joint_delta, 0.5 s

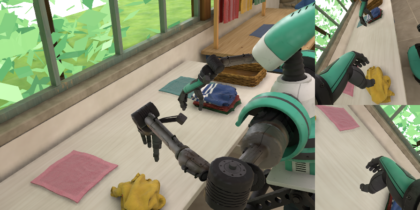R joints 87 56 -76 123 61 -76 52, 480 -124 169, -4 -1 -100, 96 26 -4, 55, tips 15 13 125, 21 84 126, 4 83 125, -12 83 122, -27 85 109. L joints 66 96 -49 122 118 -65 -36, 393 288 217, 0 0 -100, -50 87 0, 55, tips 15 -13 125, 21 -82 125, 4 -84 126, -13 -85 122, -27 -86 109. Torso joints 236. Base. Camera -175 1086 880, 51 -73 -45, -84 -54 -7

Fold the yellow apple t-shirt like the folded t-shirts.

R512337465430447500533494t500501500i500495500m500496500r500496500l500496500 L497552489495507531518499t500501499m500501500r500503500l500501500 T499 B500500500
